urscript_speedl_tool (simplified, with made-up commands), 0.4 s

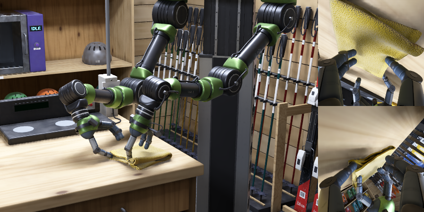R -157 622 1767, 75 65 12, 34 -54 77, 66, tips 0 -42 145, 12 41 146, -12 41 146. L -74 623 1720, -13 92 37, -55 24 -80, 66, tips 0 42 145, 12 -41 147, -12 -41 147. Camera 1561, 0 26 97, 100 0 0

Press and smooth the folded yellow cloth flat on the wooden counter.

right: speedl(in_tool([-0.015, -0.007, -0.036, 0.00, 0.00, 0.00]), a=5)
right: rq_move(116)
right: set_thumb([0.000, 0.000, 0.000])
right: set_index([0.000, 0.000, 0.000])
right: set_middle([0.000, 0.000, 0.000])
left: speedl(in_tool([0.000, 0.000, 0.000, 0.00, 0.00, 0.00]), a=5)
left: rq_move(117)
left: set_thumb([0.000, 0.000, 0.000])
left: set_index([0.000, 0.000, 0.000])
left: set_middle([0.000, 0.000, 0.000])
